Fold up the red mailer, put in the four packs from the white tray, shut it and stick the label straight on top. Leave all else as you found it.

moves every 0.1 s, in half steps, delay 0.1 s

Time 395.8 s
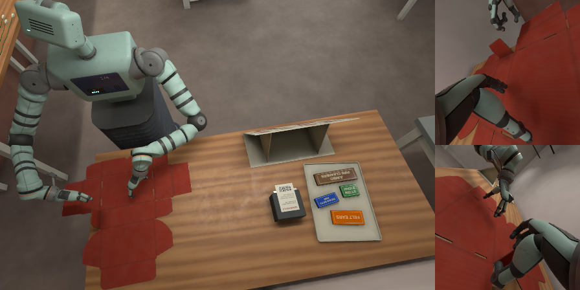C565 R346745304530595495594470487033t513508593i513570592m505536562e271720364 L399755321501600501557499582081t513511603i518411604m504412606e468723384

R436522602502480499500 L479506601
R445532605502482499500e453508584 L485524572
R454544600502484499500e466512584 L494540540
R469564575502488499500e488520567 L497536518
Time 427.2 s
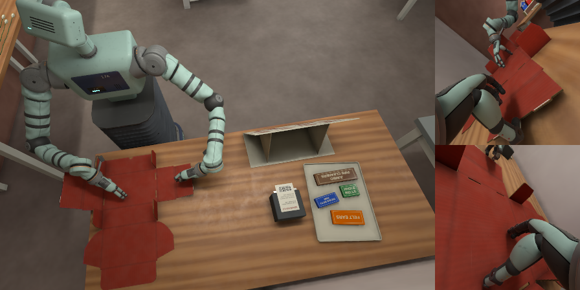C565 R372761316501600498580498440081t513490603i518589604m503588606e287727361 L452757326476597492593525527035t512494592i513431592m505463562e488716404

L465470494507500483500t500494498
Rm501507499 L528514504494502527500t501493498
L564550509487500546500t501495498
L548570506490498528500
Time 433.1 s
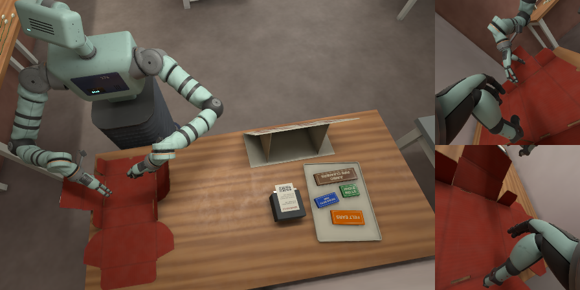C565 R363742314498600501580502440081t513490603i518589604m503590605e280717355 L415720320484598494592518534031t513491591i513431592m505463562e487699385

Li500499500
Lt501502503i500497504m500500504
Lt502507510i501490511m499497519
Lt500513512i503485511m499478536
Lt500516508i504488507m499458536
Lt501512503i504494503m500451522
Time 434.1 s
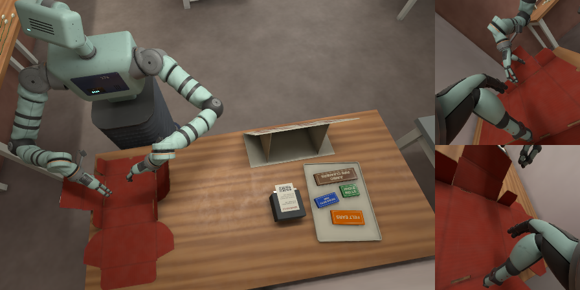C565 R363742314498600501580502440081t513490603i518589604m503590605e280717355 L415720320484598494592518534081t514510603i517412605m504412606e487699385

hold
R505500503500498500500 L500498500t500492501i500503501m499503500
R522506504500492500500 L502506487499502496500t500486501i500509501m499509500
R543516503500482500500 L506516467498506492500t500485501i501511501m500512500
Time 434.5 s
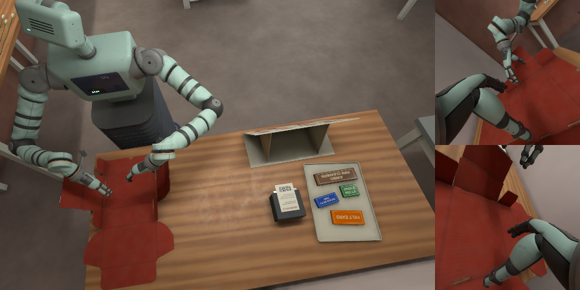C565 R364742315498600501581502441081t513490603i518589604m503590605e280717355 L415720320484598494593517534081t513506604i517413605m503412605e487699385

R573530504499470498500 L510532440496512489500t500488500i501512500m500512500
R597542507499460498500 L514542418495516485500t500488500i500511500m500512500
R602546505499458498500 L517548409495516483500t500488500i500511500m500512500
R592548507499462498500 L518550410495516483500t500493500i500511500m500512500
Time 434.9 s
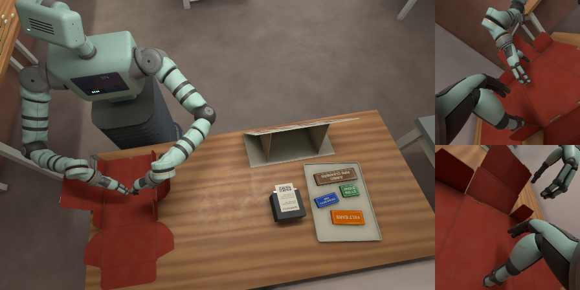C565 R382750315498600501593502463081t513490603i518589604m503590605e292720351 L418728304492599493597509524049t513490605i518428605m503428605e479700376

R561552508499474498500 L513556429493512485500t500495500i500505500m500505500
R532552507499486498500 L508562447494508487500i500505500m500505500
R512538505 L505558469t500497500m500501500
R501522502 L502550485497502497500t501491498i500507499m500504499
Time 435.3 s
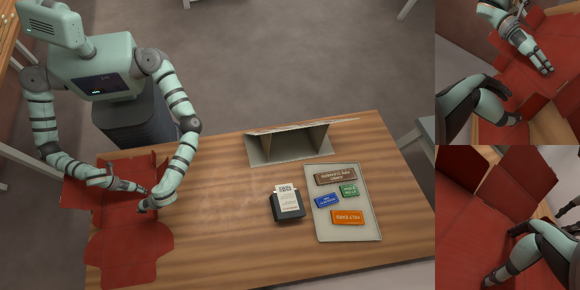C565 R394761316499600501598501479081t513490603i518589604m503589605e306722351 L421742289501600490599501515034t513483605i518437606m503437605e465700365

L500536494t500496500i500505500m500505500
R498518501502498506500m502501502 L503522495t500493500i500509500m500510500
Lt500492500i500510500m500511500
L502500499t500497499i500503499m500501499
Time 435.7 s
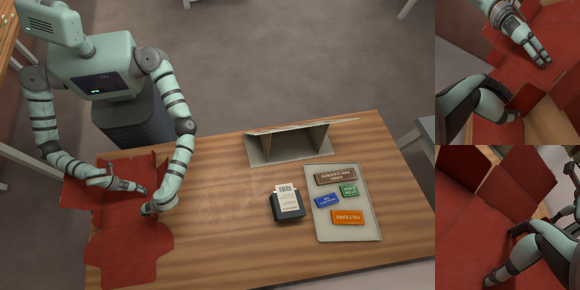C565 R394762316501600499598498480081t513490603i518589604m502589604e306723352 L421749288501599489599500514019t513476604i518445606m503445605e460703364

Lt501489497i500507498m500503499
Lt500498500i500504500m500504500
Rm502502503 Lt499500501i500502501m500504501
Lt499501502i500502501m500504501
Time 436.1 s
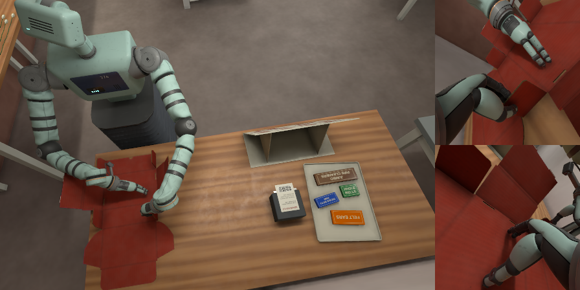C565 R394762316502600499598498480081t513490603i518589604m503589604e306724352 L421749288501599489599500514006t513469603i518452605m503450605e460703364

Lt500499501i500504500m500505500
Rt499500499m503503502 Lt500496500i500505500m500506500
Rt499500500 Lt500495500i500505500m500506500
L501498502497500499500
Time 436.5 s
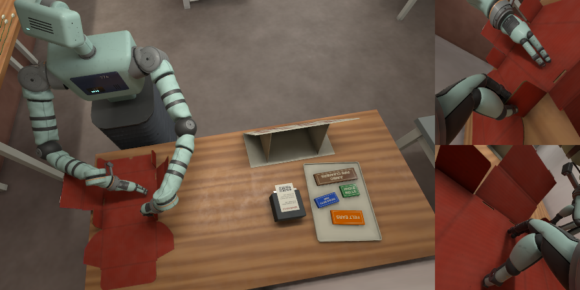C565 R394761315502600499598497479081t513490603i518589604m503589605e306724352 L421749288501599489599500514001t513469605i518455606m503455606e460703364

Rt500500501 L499492511484500497500t501491497i499506497m500503498
R501520504m502503501 L499488523469500495500t502482492i499511494m501505496
L496486535456500495500t503476488i498514492m501507495
Rm501504501 L492486542454500494500
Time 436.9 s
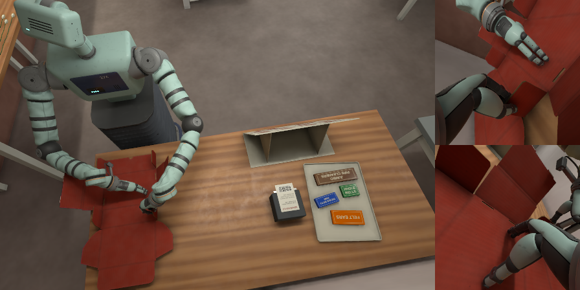C565 R394761315503600499598497479081t512489603i518589604m504589606e306724352 L421747291505596473599499515000t512467604i519457605m504456605e466706369

L490488549467500496500t504477489i497515493m500508496
L488492554485502498500
L488500554496502501500
Rt501500500m502505500 L490508554
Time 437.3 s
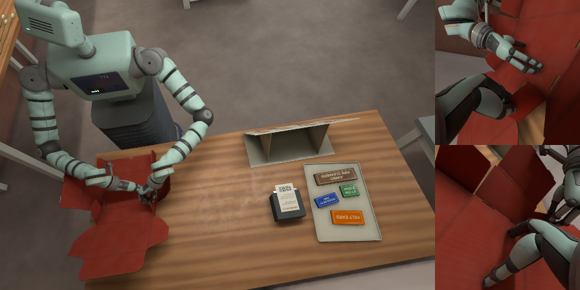C565 R394761315503600499598497479081t512489603i518589604m504589606e306724352 L418744300507588453599500514000t511467604i517457605m503457605e476712382

L492516553
L490522549
L495528544
R499514503m502505501 L497532539e501524529
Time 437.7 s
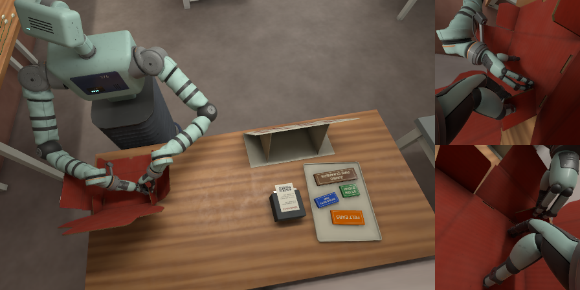C565 R394761316502600499598498479081t513489603i518589604m503589605e306724352 L416746311507588452599500515000t511466604i517456605m503457605e480715389

R491496505e501498497 L497532530t507478490i499517492
R482470508501498508500 L498528521
R463430516495494506500m501500500 L499518511
R439404528488490502500t500508501i500497501m499493500
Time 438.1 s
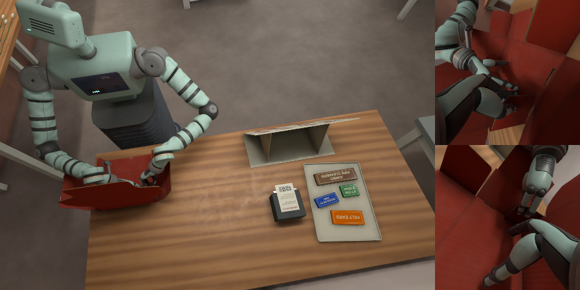C565 R391757317499600498598500481081t513490603i518589604m505594606e304723352 L416751317506588452599501514000t512466604i518456606m503457605e481719395

R420408538479486500500t499513501i500491501m498487499 L499510504
R410424547471480503500t499515501i500489501m499486500
R400444557465476503500t500513500i500488500m499489500
R398462562460474500500t500512500i500489500m500489500e388490558
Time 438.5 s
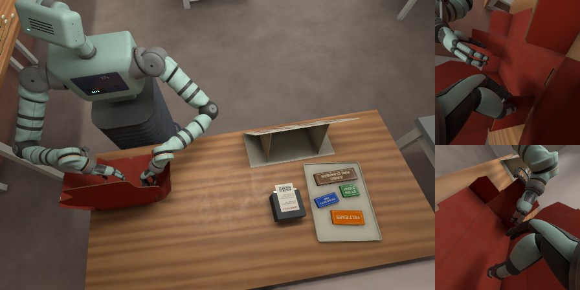C565 R373739325500598479600498493064t513503605i518579606m504580605e286717352 L415751317506588452599501514000t512466604i518456606m503457605e481719395

R404476560462474499500t500512500i500489500m500488500e395494573
R418486551467476502500t500506500i500489500m500488500e410488573
R444492535478484503500t500504500i500496500m500489500
R467494521488490502500t500503500i500495500m500494500 Li498518491m501506497
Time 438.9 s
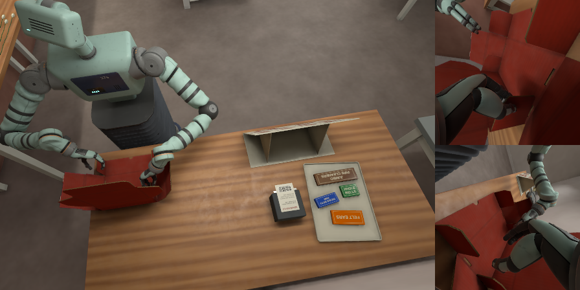C565 R354734336506589454599499511039t513515605i518565606m504566606e263715367 L415751317507588452599500514000t512466604i518456606m503457604e481719395

R485496511494496500500t500502500m500499500
Rt501510498i500491499m500498499
Rt500501500i500498500
Rm500499500
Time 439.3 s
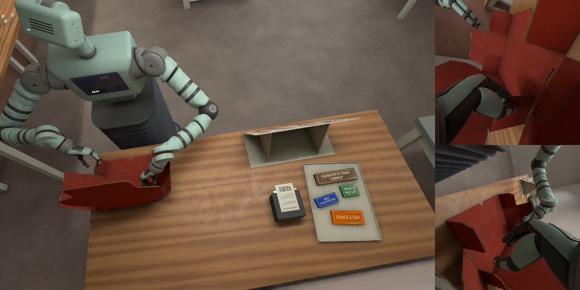C565 R351734338507587451599500514027t513520604i518559605m504562605e258713372 L415751317507588452599500514000t512466604i517456606m504457604e481719395

R501506502 Lt507475487i498520489m500507496
R501534502 Lt508472485i498521488m500508496
R501560504t500503500i500496500m500497500
R499560504t500509500i500490500m500491500 Li498521488
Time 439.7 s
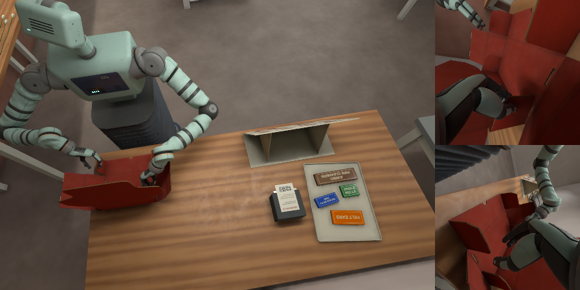C565 R352739337507587451599500514030t513518605i518560606m504561605e258715374 L415751317507588452599500514000t512466604i518457605m504457604e481719395

R499544504t500512500i500489500m500488500
R499522503t500505499i500496499m500498499
R501504502t501513496i499491497m500496498
Rt500503500i500494500m500495500
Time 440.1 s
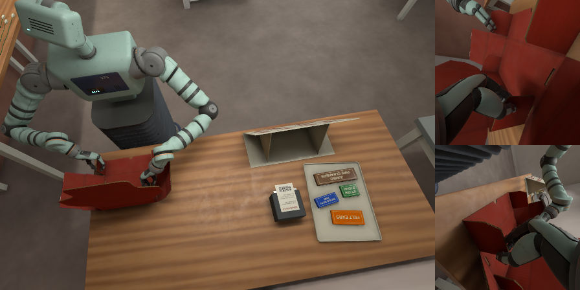C565 R351748338507587451599500514011t513528604i518550605m504553605e258720379 L415751317507588452599500514000t512466604i517457605m504457604e481719395

Ri500497501m500497501
Rt499494502i500503501m500497501
Rm500495500
Rt500496500
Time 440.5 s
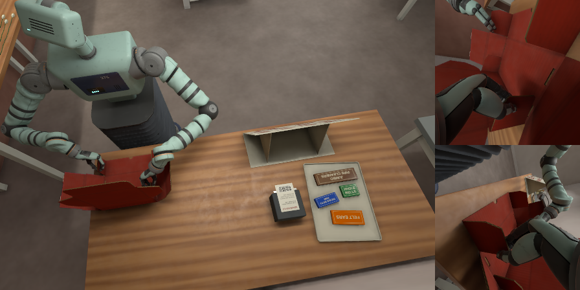C565 R351748338507587451599500514007t513529605i518547605m504548605e259720379 L415751317507588452599500514000t512466604i517457605m504457604e481719395

Rm500495500
Rt501511497i500494498m500498499
Rt502522492i499486494m500496496
Rt500504500i500496500m500498500
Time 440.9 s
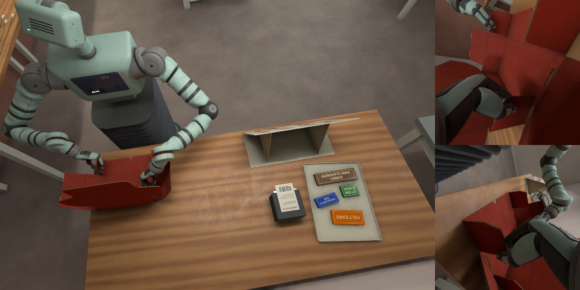C565 R351748338507587451599500514001t513531604i517546604m504544605e259720379 L415751317507588452599500514000t512466604i517457605m504457604e481719395

Rt500499501i500502501m500499500
Rt501510496i500495498m500495498 Lt509472485i498522488
Rt503523489i499487493m501492495
Rt504527486i499485492m501490494
R500498500503500501500i501485492m501489494
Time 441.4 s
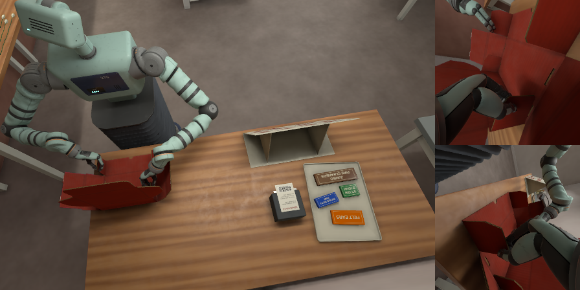C565 R351748338507587451599500514000t513533603i516544604m503544605e259720379 L415751317507588452599500514000t512466604i518457605m504457604e481719395

R501502497509500501500
R503508495518502503500t503525487
R504508486529502506500e515486462
R505510477540500506500e521478447
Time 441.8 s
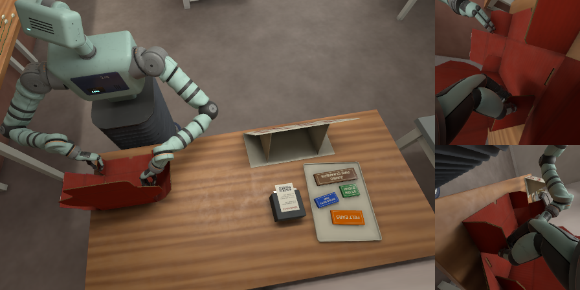C565 R352748338506590457599500514000t512533603i516543603m502543605e259719376 L415751317507588452599500514000t513466604i518457605m504457604e481719395

R506510471546500506500e526476442
R504512467547500508500
R504516467547500508500
R506518467546502506500
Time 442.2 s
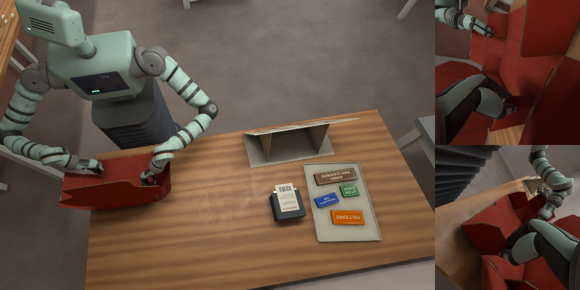C565 R353748334502599487599500514000t512533603i516543603m502543604e264713364 L415751317506588452599500514000t513466604i518457605m504457604e481719395

R506522467540502506500
R506526467529500506500
R507530470516500503500
R507532475 Lt509472485i498522487m499507497
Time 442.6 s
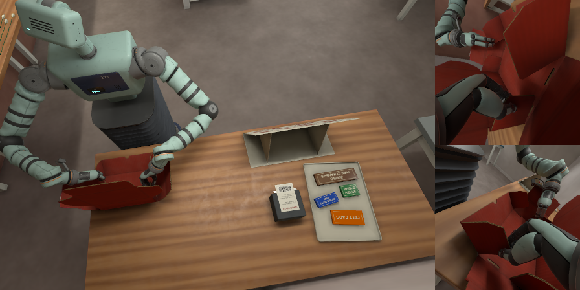C565 R355750327498599516599500514000t512534603i516543603m502544605e273709354 L415751317506588452599501514000t513466604i518457605m504457604e481719395

R505536475
R503540476 L501510502497502499500
R502540480 L501510504478508496500m501505498
R502536485 L503510503459512496500
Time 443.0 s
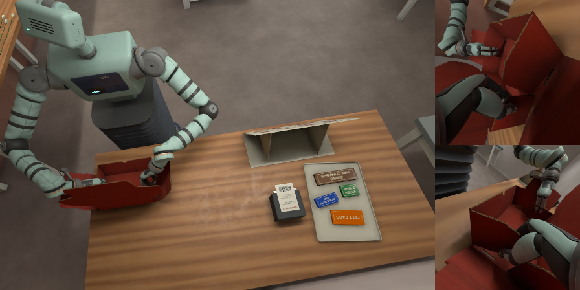C565 R356756321497598518599500514000t512534603i516543603m502545606e278712352 L415751317506587451599500514000t513466604i517457605m502457604e481719395

R501528491 L503510503451506497500
R501522496 L501508502449494499500
L500508500461484502500
R499514496 L499506496473480502500i498523487m501507496
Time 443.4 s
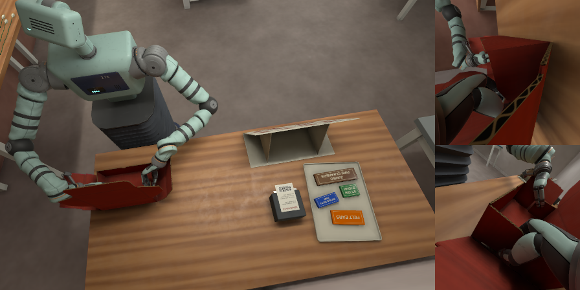C565 R356761319498598518599500514000t512533603i516542603m502544605e281714352 L416751317506565424599503510000t514466604i518456605m503456606e479728409

L498506494478478503500
L499506496476478503500
L499506496473476502500m501509495
L499506496473478500500
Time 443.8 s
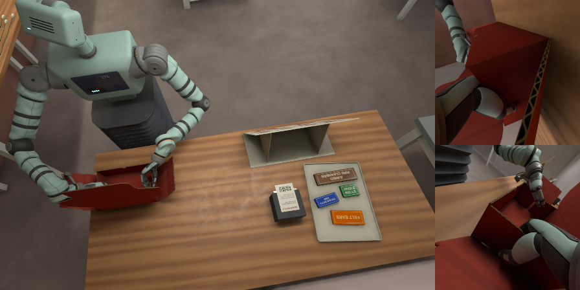C565 R357761319498598518599500514000t512533603i516542603m502544605e281714352 L416751317516549415597509524000t513466604i518457605m503455606e468739420

L497506497482484497500
Lt508472485i498521488m500512493
hold
Lm501511494
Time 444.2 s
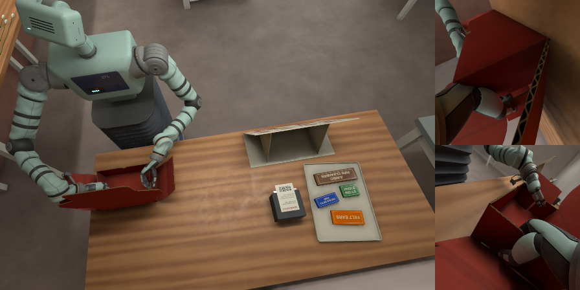C565 R357761319498598518599500514000t512532603i516541603m502543605e281714352 L416750317524540412594513532000t513467604i518458605m503455606e459745426

Li498519489m503509496
Rt503522490i501489495m502492496
Rt501509497i500496498m501497498
Rt500499500i501500500m499500500 Lm503510494
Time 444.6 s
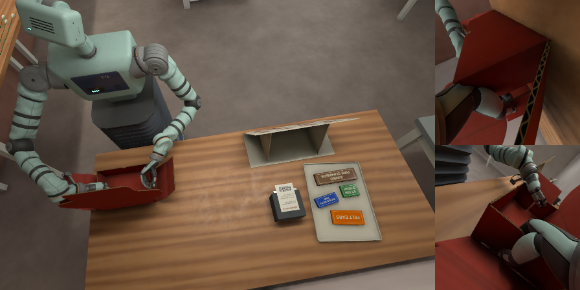C565 R357761319498598518599500514000t512532603i515541603m502543605e281714352 L416750317524540412594513532000t513467604i518458605m501455607e459745426

Ri501501500m499501500
Rt500499500i500502500m499503501
Rt500499499i500503500m499504501 Lm500511493
Rt500496500i500506501m499509502
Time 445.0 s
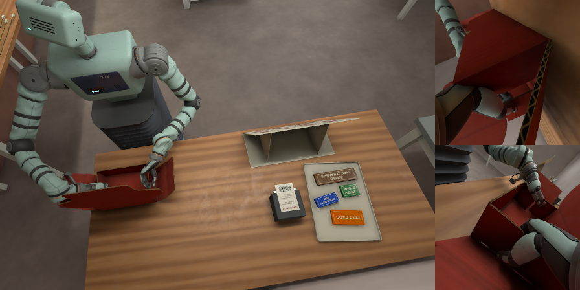C565 R357761318498598518599500514001t513529604i516543603m502543603e281714352 L415750317525540412594513532000t513467604i518458605m505455606e458745426

Rt500493501i501508502m499512502
Rt499492501i501507502m501515503
Rt499490502i502505502m501515504
R499504503t498490502i501504501m501514504
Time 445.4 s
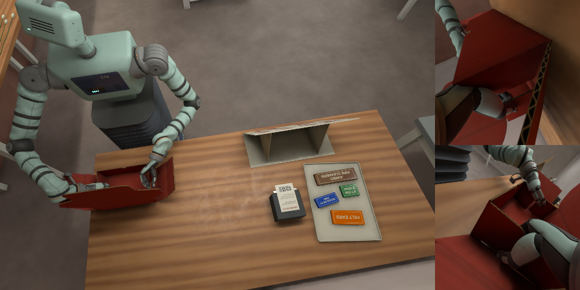C565 R357761318498598517599500514008t514529603i516550604m502549602e281714352 L415750317525540412594513532000t513467604i518458605m504456606e458745426

R499488503t498489502i501505501m502513504
R496466501500500500500t498489502m502511504
R494428500499502496500i500501500m501501501
R492396501498504494500t500495500i500504500m499498499
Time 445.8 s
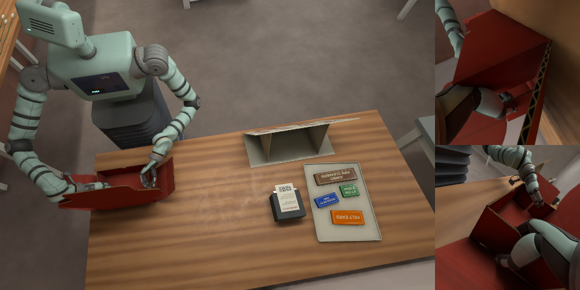C565 R356758318498598517599500514026t512520605i518555605m505562606e280713352 L415750317525540412594513532000t513467604i518458605m504456606e458745426

R478388503496506482500t501495500i500509500m499502499
R463390501494512468500t501491499i500514500m499509499
R448410502491516459500t501487500i500517500m499514500e428500558
R435432500489518453500t500487500i500514500m500513500e429520579
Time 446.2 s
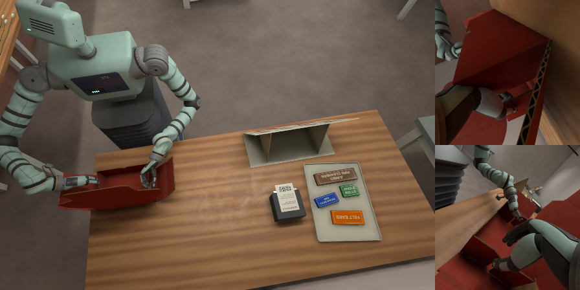C565 R352734318512598513599487508038t512513605i518563605m504565606e269704354 L415750317525540412594513532000t513467604i518458605m504456606e458745426

R417448497490518455500i500509500e433522588
R400460494489516459500
R388478489493512473500
R384496484498506486500
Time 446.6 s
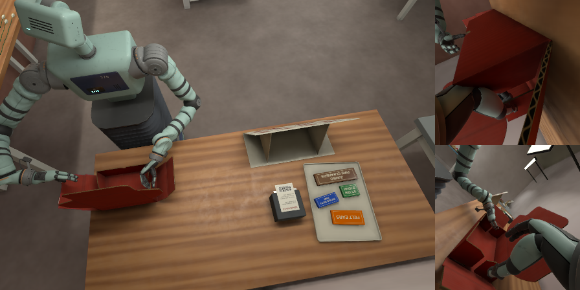C565 R335721317545590501590455498064t512501605i518578606m504577606e254707372 L415750317525540412594513532000t513467604i518458605m504456606e458745426

R397526484
R414560487
R450588493
R487604500 Li498518490m500512493
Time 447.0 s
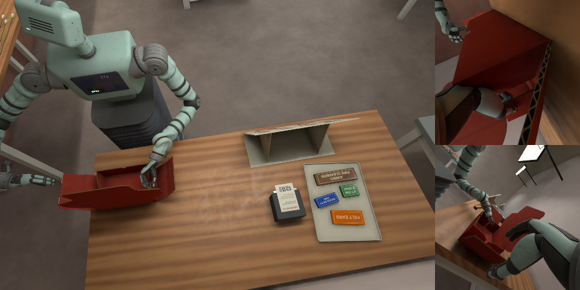C565 R313727314550586498586450497065t512500605i518578606m504578606e249708381 L415750317525540412594513532000t513467604i518458605m504456606e458745426

R505588503
R509556503
R527510506 Lm498513492
R549470508
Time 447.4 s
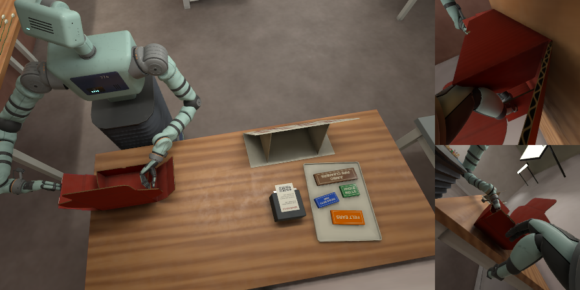C565 R312745314550586499586450497065t512500605i518578606m504578606e254717383 L415750317525540412594513532000t513467604i518458605m507456606e458745426

R559452509
R564450511 Lm501511494
R586452515
R612456517i500499500 Lm502510494
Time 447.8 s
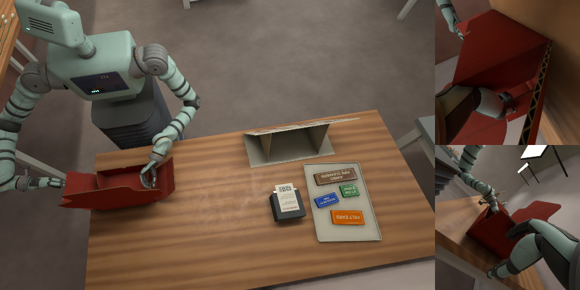C565 R324737316550587498587450497065t512500605i518578606m504578606e254716381 L415751317525540412594512532000t513467604i517459605m502456606e458745426

R621474516t500502500m500499500
R614496516t501505500i500497500m500498499
R586514515t500504500i500498500m500499499
R558526511t500499500i500503500m500501500
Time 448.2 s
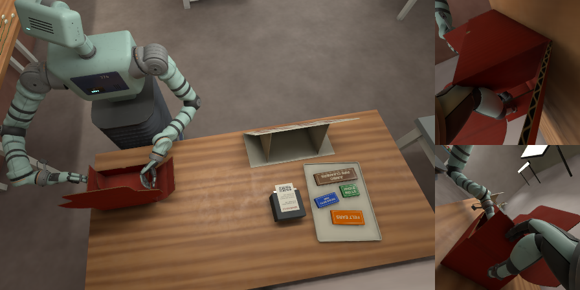C565 R348732319549587499587451497061t513502605i517575606m504577605e262719373 L415751317525540412594512532000t512467604i517458605m502456606e458745426

R540534508500500506500t500496500i500506500m500503501
R532538507500500515500t500497500m500502501
R522538504500500521500
R515534500500500525500t500501500m500499500
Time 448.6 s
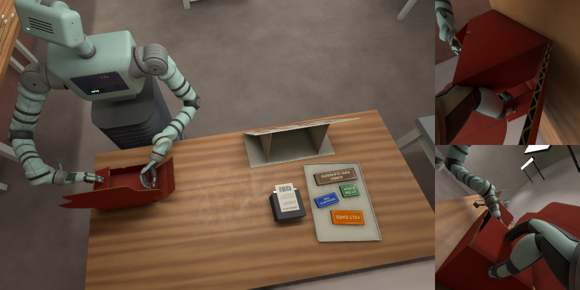C565 R358740321545589499589455496064t513501605i517577606m504578606e268722370 L415751317525540412594512532000t512467604i517458605m502456606e458745426

R508530491500500519500t500502500i500499500
R504528480499500511500t501510501i500494501m499496500
R502530485499498511500t501521499i500487500m499492499
R501532496500494513500
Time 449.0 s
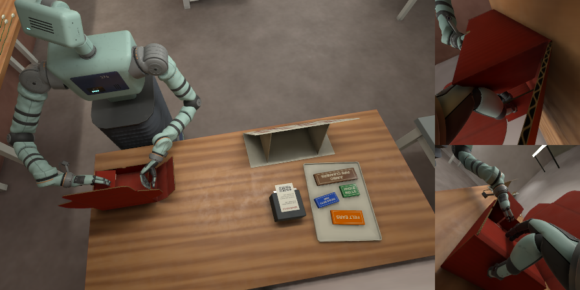C565 R360747318533594499594467497063t513502605i517577606m504578605e271721366 L415751317525541412594512532000t512467604i517458605m502456606e458745426

R500532500500492513500t500513500i500493500
R499532503500492513500t500510500
R497528503500494515500t501515498i500491499m501493500
R495522504500494515500t502515497i500490498m501492500
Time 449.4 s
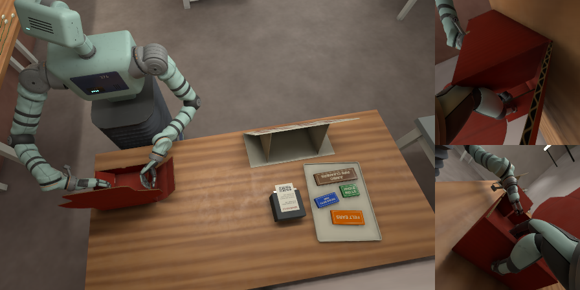C565 R359754318524597500597476502047t512511605i518569606m503571604e273721364 L415751317525541412594512532000t512467604i517458605m502456606e458745426

R497514503t502517497i500488498m500491500
R501506504501498502500t502517496i500488498m500491499
Rt502517496i500490498m500493499
Rt502511498i500495499 Lt508471485i498517491m502511494
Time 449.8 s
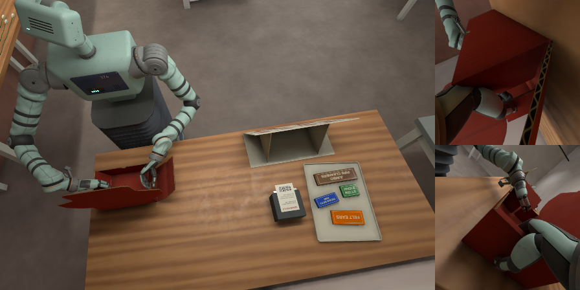C565 R357757318517599501598483504029t512519604i517559604m504561604e273719362 L415751317525541412594512532000t512467604i517458605m502456606e458745426

Rt502506499i500501500m500500501
R503500503501498502500t502512498i500498500m500499500
R495504504499494509500t503521494i500492498m500496499
R490506503499494511500t503521494i500490497m500495498
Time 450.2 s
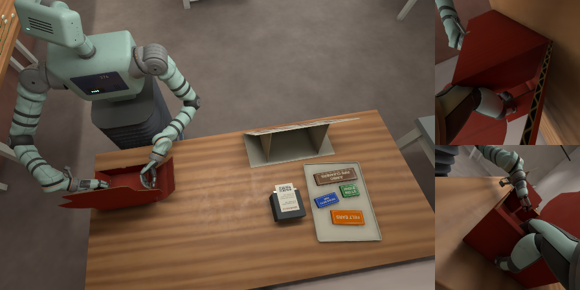C565 R357757318516599501599484505025t512520603i517557604m504559604e273719362 L415751317525541412594512532000t512467604i518459605m501456606e458745426

R490504503501496504500t503522493i500487496m500492498
R495500504501498496500i500489497m500493499
R499500504501500491500t503517494i499490497m500494499
R502500506501500491500t504518493i499489496m500494499 Lt508471485m503512493
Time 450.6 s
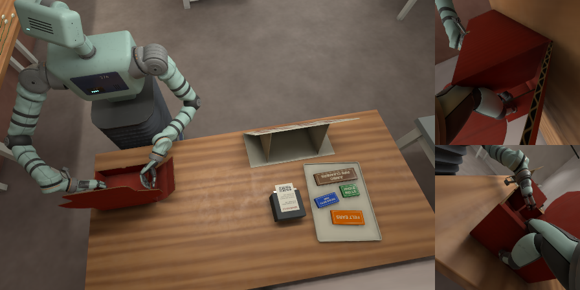C565 R354758318512599501599488508005t512532601i518549602m504551602e272718361 L415751317525541412594512532000t512467604i518459605m501456606e458745426

Rt504520491i499487495m500493498
R503500503m500493498
Rt505521491i500486495m500493497 Lm498513492
hold
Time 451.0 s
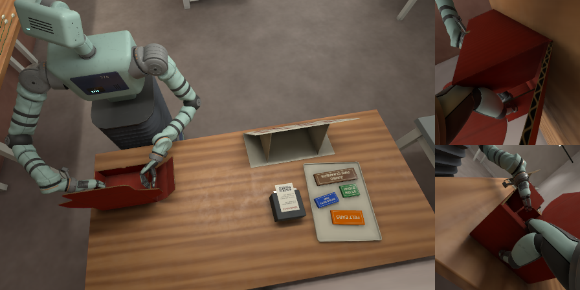C565 R354758318516599501598484508004t512532602i516548603m504550603e272719362 L415750317525540412594512532000t513467604i518458605m507456605e458745426

Rm500493497 L503508497
Rt505521490i502487494
R503506501
R501516502m501492496
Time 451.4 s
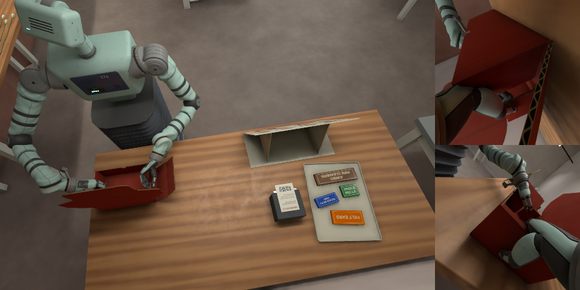C565 R354758318516599501598484508004t511532602i516548604m503549604e272719362 L415750317525540412594512532000t513467604i518459605m504456605e458745426

R499522504
R499528504t504521490m501493498
R501532504
R501534504
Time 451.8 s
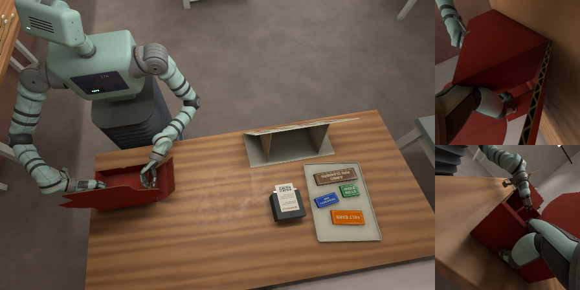C565 R354758318516599501598484508003t512533602i518548604m504550603e272719363 L415750317525540412594512532000t513467604i518459605m504456605e458745426

R501536504
R501536504
Rt502512495i499492497m500496498
R501536504t500501500i500499500m500499500
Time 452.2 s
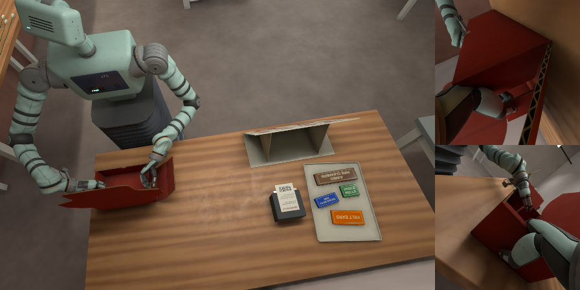C565 R354758318517599501598483508003t512533602i518549604m504550604e272719363 L415750317525540412594512532000t513467604i518459605m504456605e458745426

Rt500501500i500499500m500499500
R501538504t500501500i500499500m500499500
Rm500499500
hold
